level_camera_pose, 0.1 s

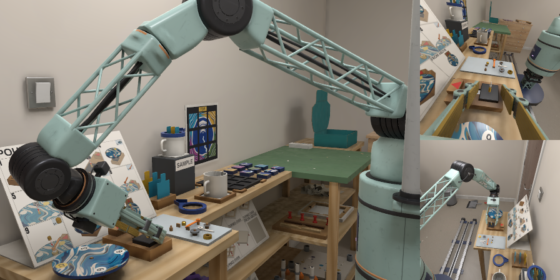R -163 355 925, 43 60 67, 84 0 -54, 68. Camera 1212, 0 14 99, 100 1 0
R459589481543560567584500446068

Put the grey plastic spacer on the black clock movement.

R459584481543560567584500446068
